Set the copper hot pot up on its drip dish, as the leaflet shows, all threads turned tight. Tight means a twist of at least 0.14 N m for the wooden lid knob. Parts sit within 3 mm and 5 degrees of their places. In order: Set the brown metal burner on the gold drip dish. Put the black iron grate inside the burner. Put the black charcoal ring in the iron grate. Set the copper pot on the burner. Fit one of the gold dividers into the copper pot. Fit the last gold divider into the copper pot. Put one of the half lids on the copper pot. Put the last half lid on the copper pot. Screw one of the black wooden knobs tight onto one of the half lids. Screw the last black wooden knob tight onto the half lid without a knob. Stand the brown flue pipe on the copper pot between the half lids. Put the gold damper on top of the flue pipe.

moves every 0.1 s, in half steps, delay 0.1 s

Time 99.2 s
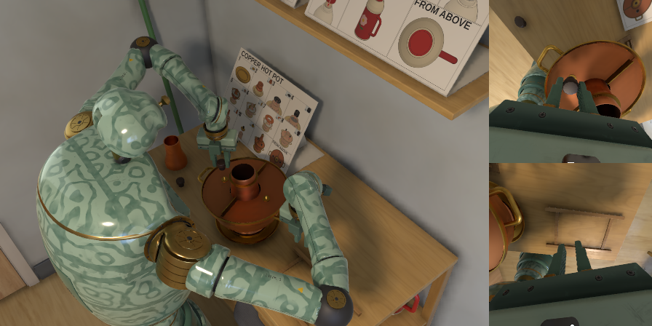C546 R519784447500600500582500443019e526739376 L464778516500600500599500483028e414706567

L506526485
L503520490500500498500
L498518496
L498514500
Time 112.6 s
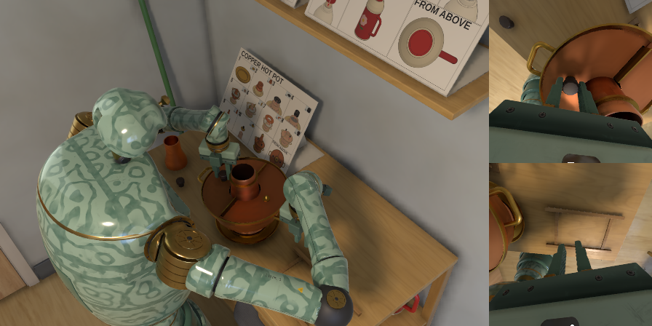C546 R519784447500600500582500443019e526739376 L465787513501600499595499469028e414761556

L500500500500500500500
hold
hold
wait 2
L500500500500500500510
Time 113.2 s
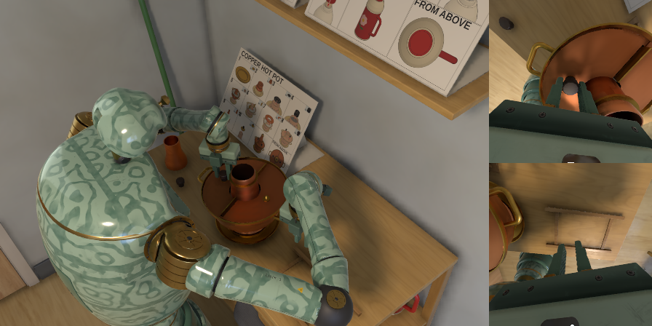C546 R519784447500600500582500443019e526739376 L465787513501600499595499469028e414762556

L500500500500500500507
hold
hold
L498498498500498500500
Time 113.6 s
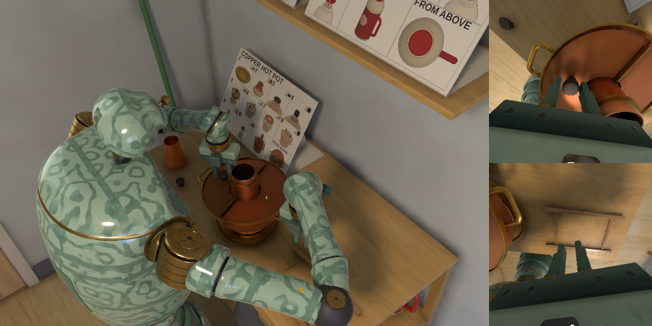C546 R519784447500600500582500443019e526739376 L465787513501600499595499469035e414762555

L496486500500478500500
L498474500500454500500
L498480500500426500500e506464517
L498492500498402502500e502458520
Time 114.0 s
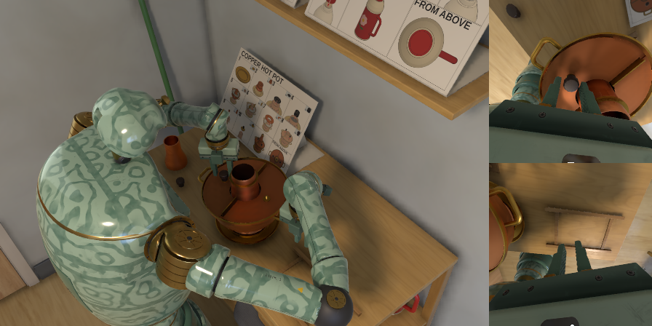C546 R519784447500600500582500443019e526739376 L465783513501600500600499493035e415757558

L500498500498390502500
L500498500498388500500
L500498500498388500500
L500498500498388500500e498468514
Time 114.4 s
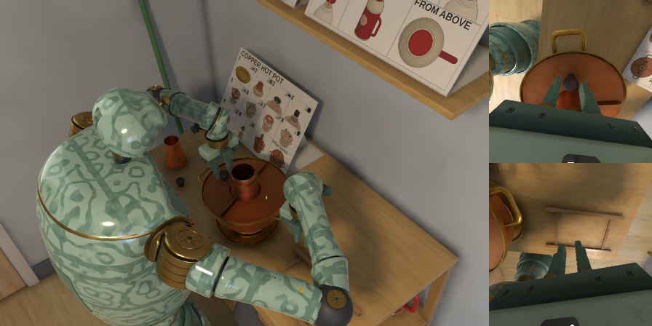C546 R519784447500600500582500443019e526739376 L465783513501600499572500570035e415748562

L498498500498388500500
L498500500498388500500
L500498500498388502500e501470508
L500498500498388502500
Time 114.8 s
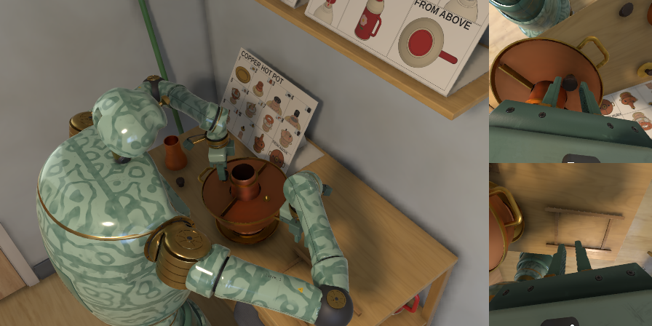C546 R519784447500600500582500443019e526739376 L465783513501600499494501600035e415740565

L498498500500388500500
L498498500500388500500
L500498500498388502500
L500500500498388502500e500476504
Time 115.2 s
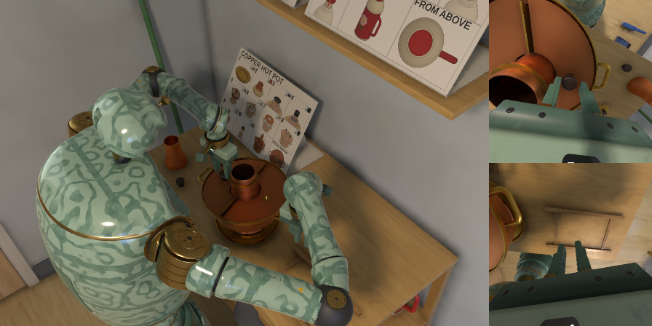C546 R519784447500600500582500443019e526739376 L464783513501600500421501561035e415733567

L500500500498388500500
L498498500498388500500
L498498500498388502500
L500498500498388502500
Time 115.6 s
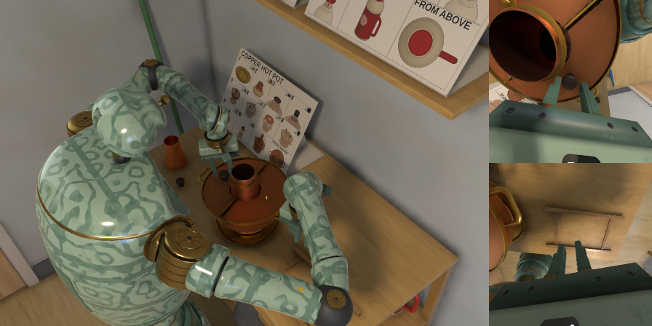C546 R519784447500600500582500443019e526739376 L464783513501600499402501479035e415727567

L500498500498388502500
L498498500498388502500e504476496
L498500500500388502500
L500500500500388500500
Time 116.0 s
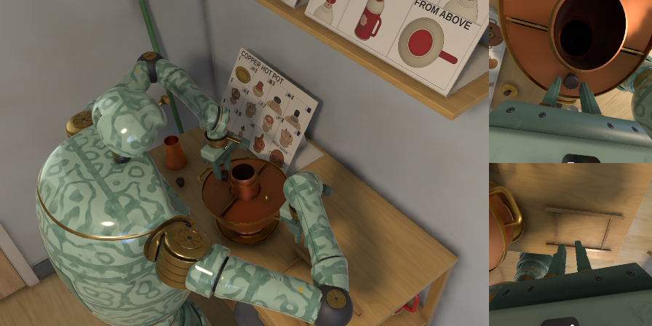C546 R519784447500600500582500443019e526739376 L464783513501600499452499413035e416720567

L500498500498388500500
L498498500498388502500
L498498500498388502500
L500498498498388500500e502476496
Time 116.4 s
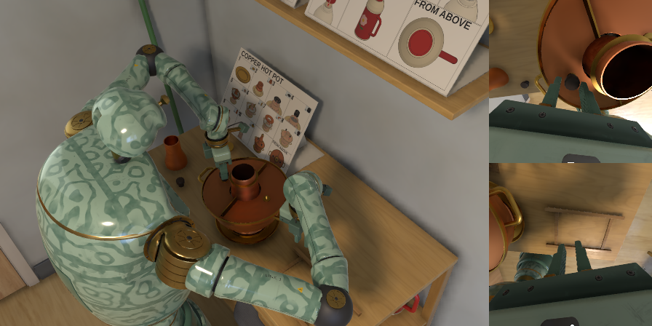C546 R519784447500600500582500443019e526739376 L464783513500600500535499406035e416713567

L500498498498388500500
L498502500498390502500
L498512500498410502500
L500522500500436500500
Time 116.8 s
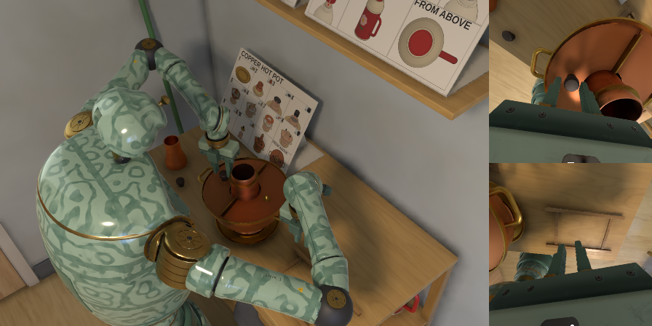C546 R519784447500600500582500443019e526739376 L464784513500600499593499463035e417707565

L500516500500464500500
hold
hold
hold
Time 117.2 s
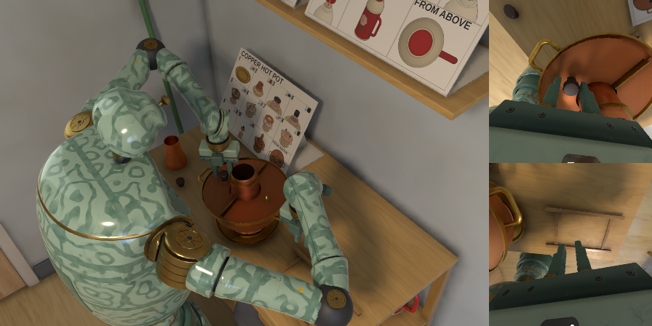C546 R519784447500600500582500443019e526739376 L465786513500600499599499485035e418707565

L500500500
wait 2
L498500500500500500492
hold
L498500500500500500492
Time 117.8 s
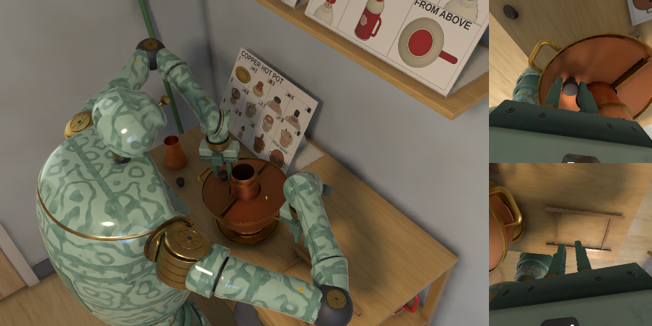C546 R519784447500600500582500443019e526739376 L465787514501600499599499484029e418707565

hold
L498500500500506500500
L500500500500544500492
L500500498500586498500
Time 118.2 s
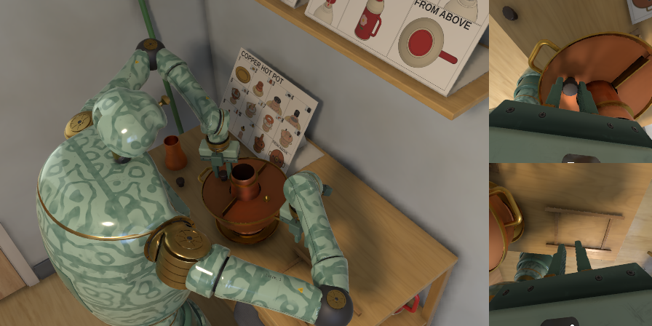C546 R519784447500600500582500443019e526739376 L465787514500600499598499478028e418707565

L500500498502608498500
L502500498502612498500e497532506
L500500498500612498500
L500500500500610498500
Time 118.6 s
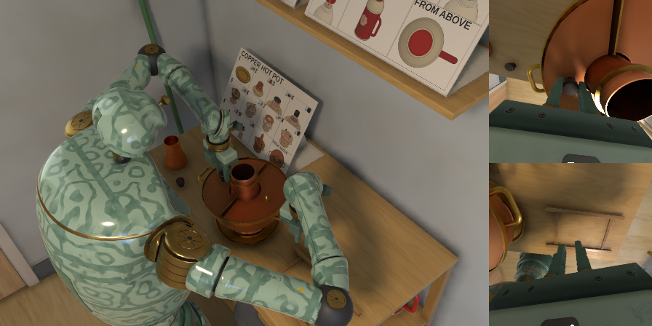C546 R519784447500600500582500443019e526739376 L465787513501600499552499414028e418713566

L500500498502612498500
L500500498502612498500
L498500498502612500500
L498500498502612498500e498532502
